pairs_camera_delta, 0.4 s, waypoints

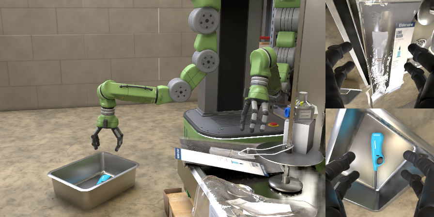R -248 168 1534, -6 97 25, 100 8 -6, 76, tips 19 -46 146, 18 46 147, -18 46 147, -18 -45 147. L 316 68 1215, -19 98 -10, 7 -9 -99, 89, tips 18 53 147, 18 -52 147, -18 -53 147, -18 53 147. Camera 733, 0 -97 -26

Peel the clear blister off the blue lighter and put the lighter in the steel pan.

R: position x=+22 y=-39 z=-7 rotation rx=-0.3 ry=-0.8 rz=+3.0 grip=+24 thumb thumb_x=+0 thumb_y=-12 thumb_z=+0 index index_x=+0 index_y=+13 index_z=+0 middle middle_x=+0 middle_y=+12 middle_z=+0 ring ring_x=+0 ring_y=-13 ring_z=+0 | L: position x=+0 y=+0 z=+0 grip=+1 thumb thumb_x=+0 thumb_y=+0 thumb_z=+0 index index_x=+0 index_y=+0 index_z=+0 middle middle_x=+0 middle_y=+0 middle_z=+0 ring ring_x=+0 ring_y=+0 ring_z=+0
